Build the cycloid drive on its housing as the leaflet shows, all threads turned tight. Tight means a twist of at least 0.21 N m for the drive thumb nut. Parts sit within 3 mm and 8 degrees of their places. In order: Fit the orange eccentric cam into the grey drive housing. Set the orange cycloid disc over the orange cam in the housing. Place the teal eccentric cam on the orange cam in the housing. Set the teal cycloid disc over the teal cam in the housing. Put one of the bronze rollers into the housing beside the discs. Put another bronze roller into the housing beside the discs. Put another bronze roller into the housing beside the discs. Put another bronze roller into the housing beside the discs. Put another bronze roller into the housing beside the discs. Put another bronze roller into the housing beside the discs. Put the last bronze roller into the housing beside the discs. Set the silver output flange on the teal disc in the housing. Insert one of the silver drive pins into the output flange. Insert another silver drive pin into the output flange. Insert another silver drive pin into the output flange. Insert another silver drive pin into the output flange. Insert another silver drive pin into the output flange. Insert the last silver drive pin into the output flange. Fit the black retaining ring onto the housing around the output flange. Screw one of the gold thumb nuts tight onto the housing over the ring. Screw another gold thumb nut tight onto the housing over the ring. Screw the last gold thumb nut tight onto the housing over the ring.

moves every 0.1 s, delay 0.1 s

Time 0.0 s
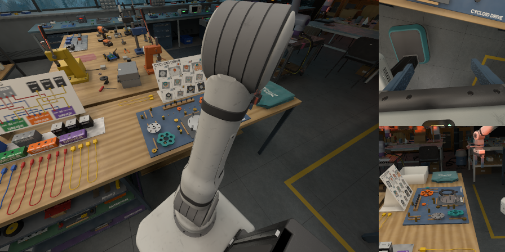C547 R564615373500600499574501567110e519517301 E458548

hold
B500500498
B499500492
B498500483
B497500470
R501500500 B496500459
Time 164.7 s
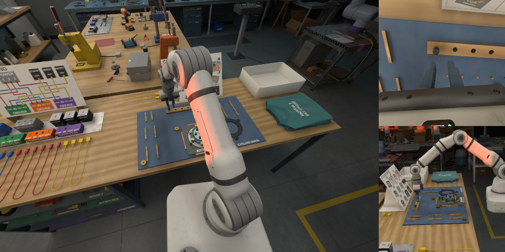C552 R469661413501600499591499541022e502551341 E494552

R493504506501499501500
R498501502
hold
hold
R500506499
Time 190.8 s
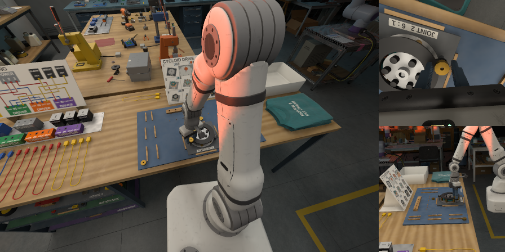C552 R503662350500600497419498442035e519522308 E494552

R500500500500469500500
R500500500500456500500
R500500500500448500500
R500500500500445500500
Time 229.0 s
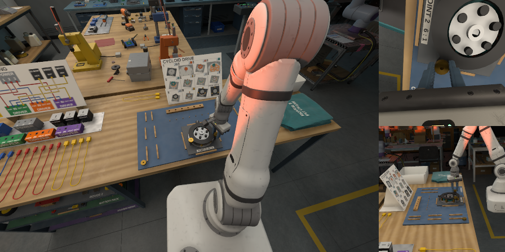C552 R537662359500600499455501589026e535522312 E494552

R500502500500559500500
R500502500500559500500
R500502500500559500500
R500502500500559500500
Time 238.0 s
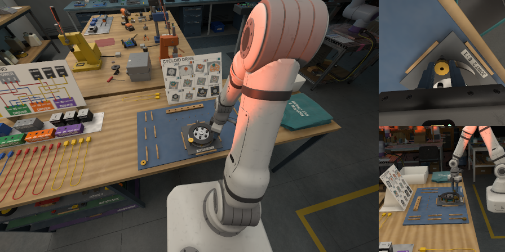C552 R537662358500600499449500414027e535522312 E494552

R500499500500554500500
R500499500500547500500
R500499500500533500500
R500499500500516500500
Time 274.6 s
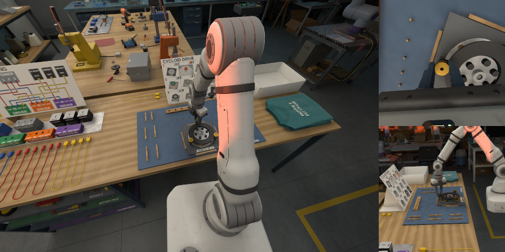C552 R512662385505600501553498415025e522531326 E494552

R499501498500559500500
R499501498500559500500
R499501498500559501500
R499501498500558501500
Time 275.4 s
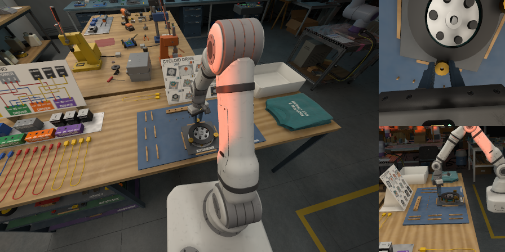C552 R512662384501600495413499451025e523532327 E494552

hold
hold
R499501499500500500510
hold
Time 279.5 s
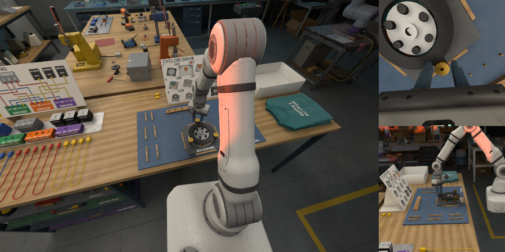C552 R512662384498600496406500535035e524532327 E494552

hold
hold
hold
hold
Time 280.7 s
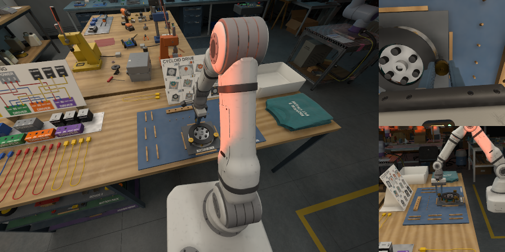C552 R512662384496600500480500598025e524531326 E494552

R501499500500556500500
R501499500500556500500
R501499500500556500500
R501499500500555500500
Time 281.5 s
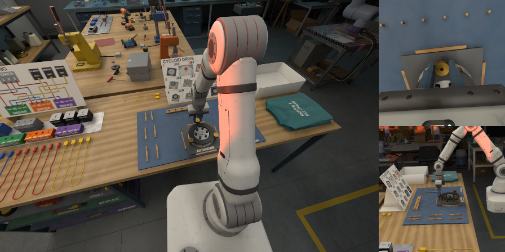C552 R512662385501600504599498513025e523531325 E494552

R501499499500556500500
R500499499500556500500
R500499498500556500500
R500499498500556500500
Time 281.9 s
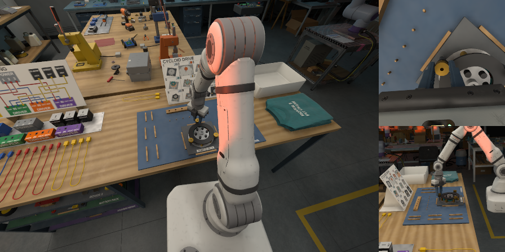C552 R512662385504600502577498436025e522531325 E494552

R500499498500556500500
R500499498500555500500
R499499499500555500500
R499499499500556500500
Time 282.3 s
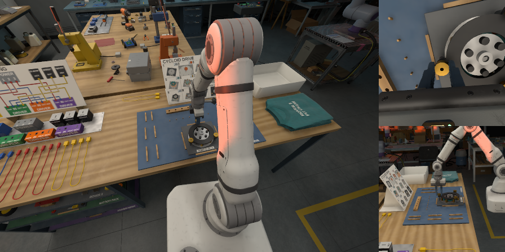C552 R513662384505600498506498400025e522532326 E494552

R499499499500556501500
R499499499500556501500
R499499499500552500500
R499499499500545500500
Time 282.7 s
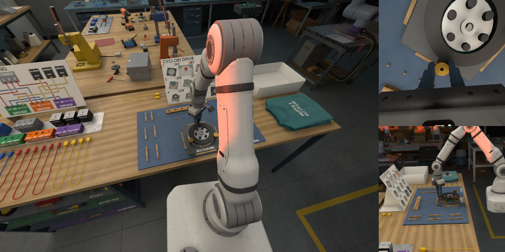C552 R512663384503600495431499428025e522532327 E494552

R499499500500531500500
R499499500500515500500
hold
hold
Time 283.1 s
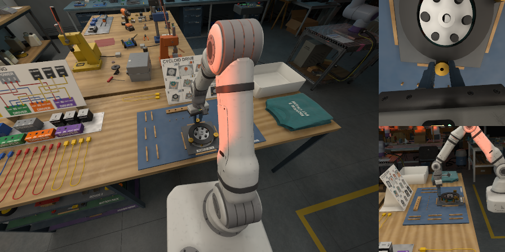C552 R512663384501600495409499459025e523532328 E494552

R500499500500500500510
hold
hold
hold
R500499500500497500500
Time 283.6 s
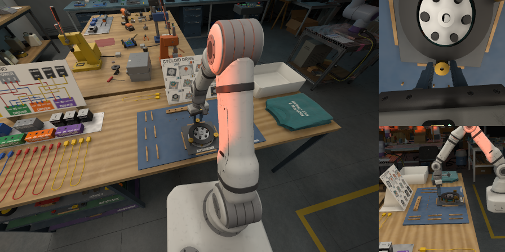C552 R512662384501600495409499459035e523532328 E494552

R500500500500484500500
R500500500500469500500
R500500500500456500500
R501500500500448500500
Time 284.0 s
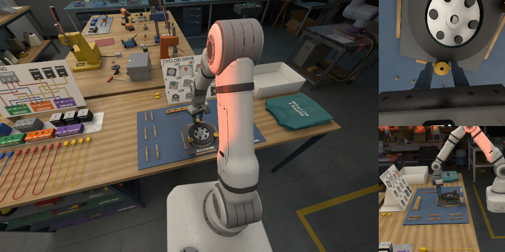C552 R512662384502600495421499439035e523532327 E494552

R501500500500445500500
R500499500500445500500
R500499501500445500500
R500500501500444500500
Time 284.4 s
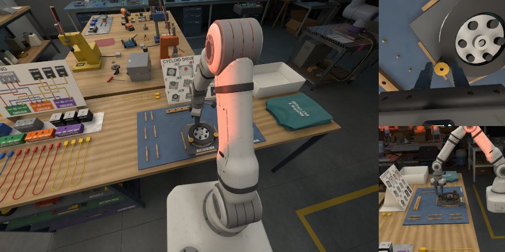C552 R512662384505600498488498401035e522532327 E494552

R500500500500444500500
R500500500500444500500
R500500500500445500500
R500500501500445500500
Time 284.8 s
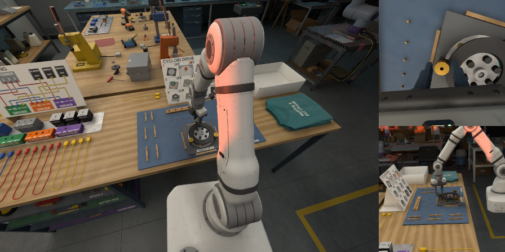C552 R512662384504600501565498424035e522531326 E494552

R499499501500444500500
R499499500500444500500
R500500499500445500500
R500500500500445500500
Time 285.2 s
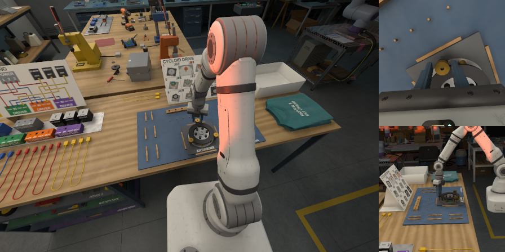C552 R512662385502600504600499495035e523531325 E494552

R499500500500444500500
R499500500500444500500
R500500499500444500500
R500500499501444500500
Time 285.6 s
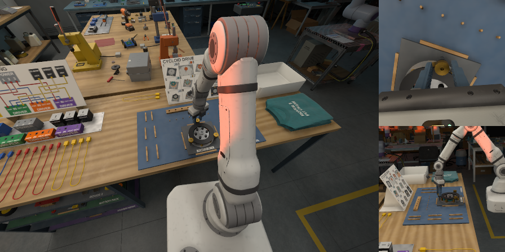C552 R512662385498600503572499570035e524531325 E494552

R500500499501444500500
R500500499500444499500
R500500500500444499500
R500499500500445500500
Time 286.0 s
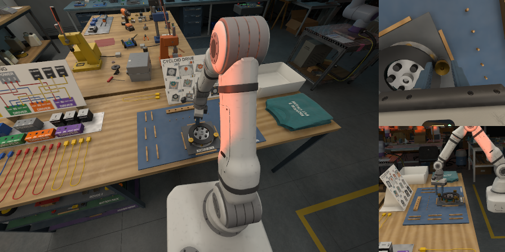C552 R512662384496600501497499600035e524531326 E494552

R500499499500445500500
R500500499500445500500
R500500499500451500500
R500500500500461500500
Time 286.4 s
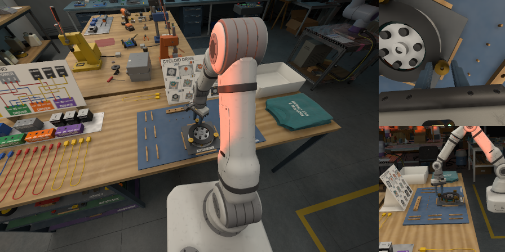C552 R512662384497600497425500566035e524532327 E494552

R500499500500478500500
R500500500500492500500
hold
hold
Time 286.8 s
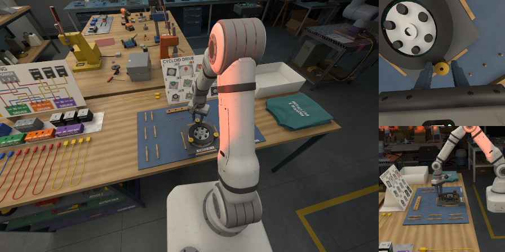C552 R512662384498600495406500535035e524532327 E494552

R500499500500500500465
hold
hold
hold
hold
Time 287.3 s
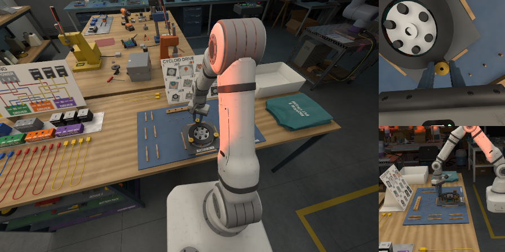C552 R512662384498600495406500534026e524532327 E494552

hold
R500500500501503500500
R500500500501516500500
R500500500500531500500
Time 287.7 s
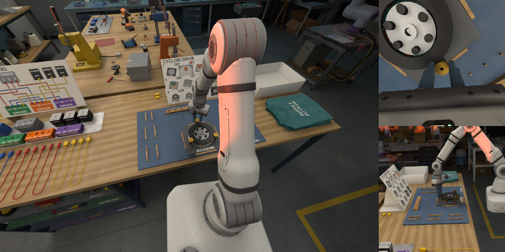C552 R512662384498600496408500538025e524532327 E494552

R500500500500544501500
R500500500500552500500
R500500500500555500500
R500500500500555500500
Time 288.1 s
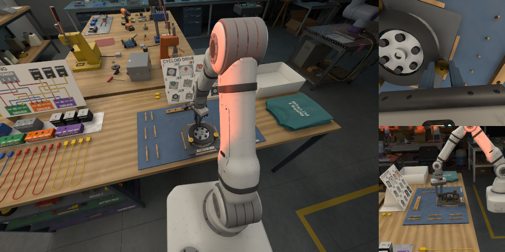C552 R512662384496600498452500587025e524532327 E494552

R500500500500555500500
R500500500500556500500
R500500500500556500500
R501500500500556500500
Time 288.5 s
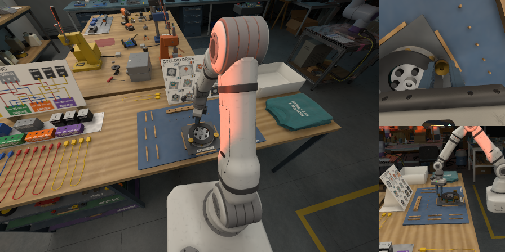C552 R512662384497600502531499595025e524531326 E494552

R501500500500555500500
R501500500500555500500
R501500500500556500500
R501500500500556500500
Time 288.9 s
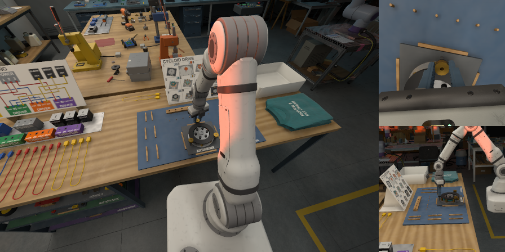C552 R512662385500600503590499543025e523531325 E494552

R501500499500556500500
R501500499500556500500
R500500499500556500500
R500500499500556500500
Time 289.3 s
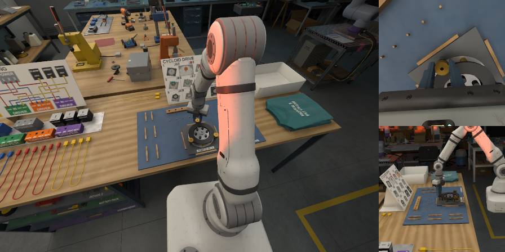C552 R512662385503600503593498462025e523531325 E494552

R500500499500556500500
R500499499500556500500
R500499499500556500500
R500499499500556500500
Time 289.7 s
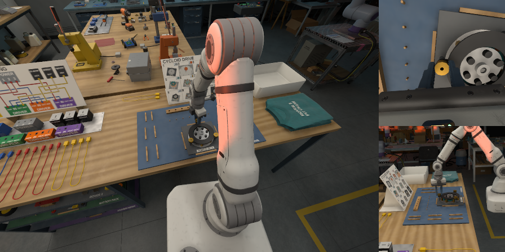C552 R512662384505600499535498406025e522532326 E494552

R499499499500555500500
R499499499500555500500
R499499499500556500500
R499499499500555500500
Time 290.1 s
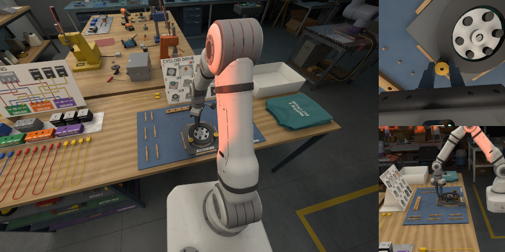C552 R512662384504600496455498410025e522532327 E494552

R499499499500549500500
R499499500500539500500
R499499500500523500500
hold
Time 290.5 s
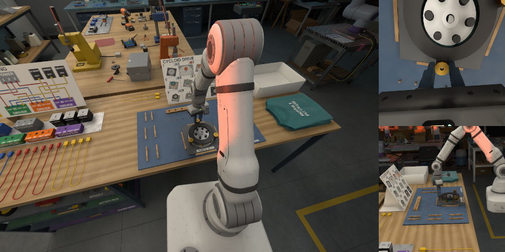C552 R512662384501600495410499456025e523532327 E494552

hold
hold
R500499500500500500510
hold
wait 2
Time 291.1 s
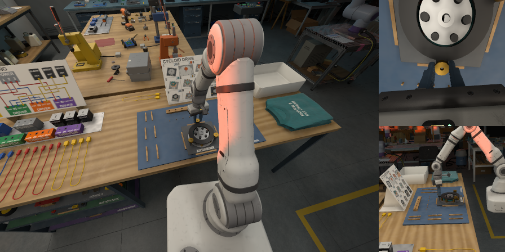C552 R512662384501600495409499459028e523532327 E494552

hold
hold
R500500500500491500500
R500500500500477500500
R500500500500462500500
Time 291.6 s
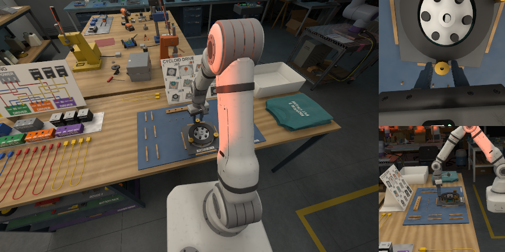C552 R512662384501600495411499454035e523532327 E494552

R501500500500452500500
R501500500500446500500
R500500500500445500500
R500499500500444500500
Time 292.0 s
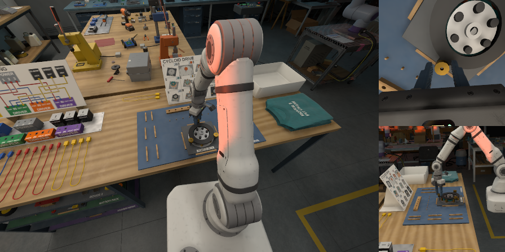C552 R512662384504600496458498409035e522532327 E494552

R500499501500444500500
R500500501500445500500
R500500500500445500500
R500500500500444500500
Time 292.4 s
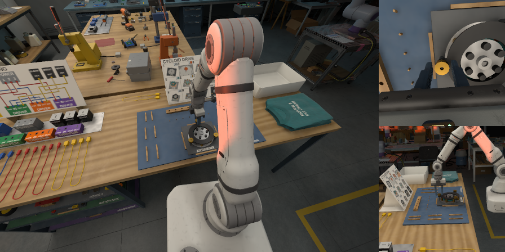C552 R512662384505600500538498407035e522532326 E494552

R500500500500444500500
R500500501500445500500
R499499501500445500500
R499499500500444500500
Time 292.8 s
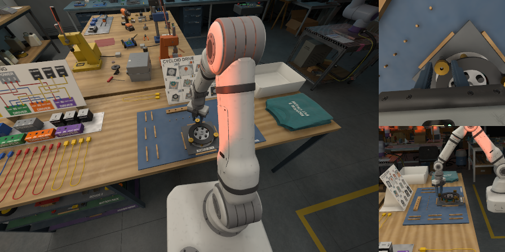C552 R512662385503600503594498465035e523531325 E494552

R500500499500444500500
R500500499500444500500
R500500500500444500500
R499500500501445500500
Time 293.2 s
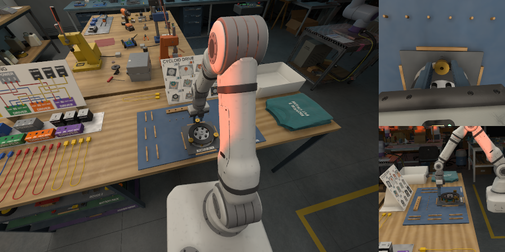C552 R512662385499600504589499545035e523531325 E494552

R499500500501445500500
R500500499500444499500
R500500499500444499500
R500500499500444500500
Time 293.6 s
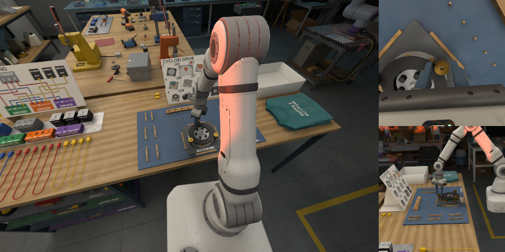C552 R512662384497600502528499596035e524531326 E494552

R500499499500444500500
R500499500500444500500
R500500500500444500500
R501500499500448500500
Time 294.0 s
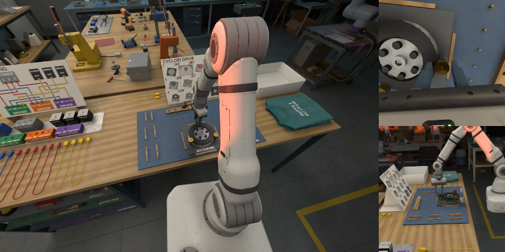C552 R512662384496600498449499586035e524531326 E494552

R501500499500456500500
R500500499500469500500
R499500500500485500500
hold
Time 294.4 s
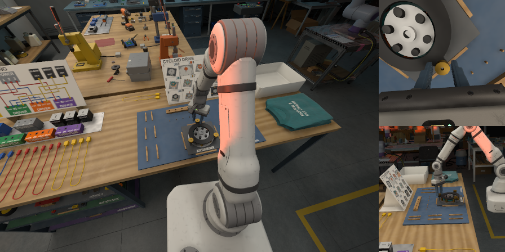C552 R512662384498600496407499538035e524532327 E494552

hold
hold
R500499500501500500465
hold
hold
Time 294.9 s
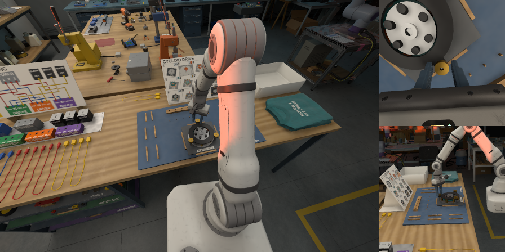C552 R512662384498600496406499535035e524532327 E494552

hold
hold
R500500500
R500500500500509500500
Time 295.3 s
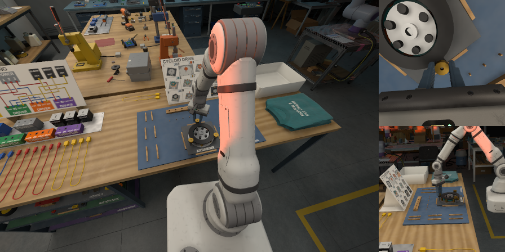C552 R512662384498600496406499534025e524532327 E494552

R500500500500524500500
R500500501500538500500
R500500501500548501500
R500500501500554501500
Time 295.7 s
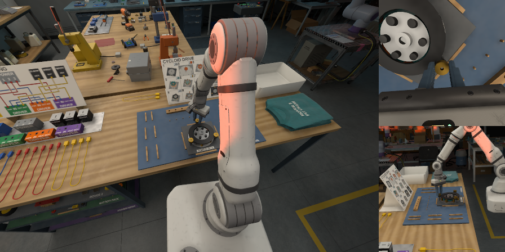C552 R512662384497600497422499562025e524532327 E494552

R500500501500555501500
R501500501500555501500
R501500500500556501500
R501500500500556500500
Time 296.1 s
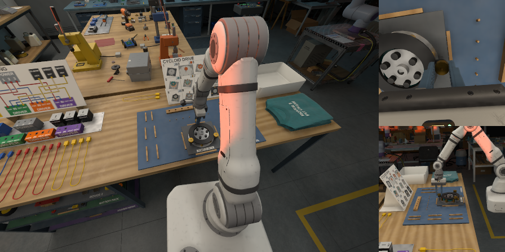C552 R512662384496600500490499600025e524531326 E494552

R501500500500556500500
R501500500500556500500
R501500500500555500500
R501500499500555501500
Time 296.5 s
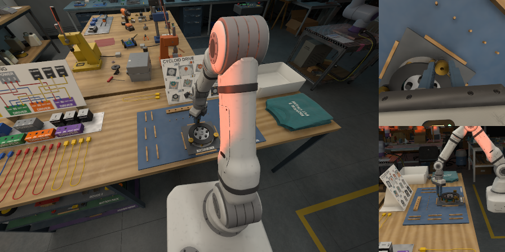C552 R512662385498600503567499575025e524531325 E494552

R501500499500556501500
R501500499500556500500
R501500499500556500500
R501500499500556501500
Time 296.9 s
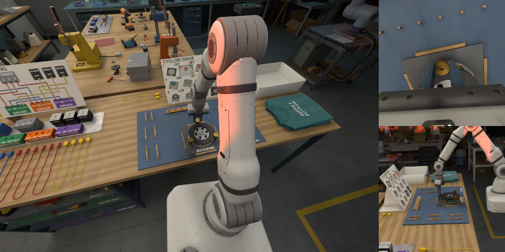C552 R512662385502600504600498502025e523531325 E494552

R500500498500556501500
R500500498500556501500
R500500498500556501500
R500500498500556501500
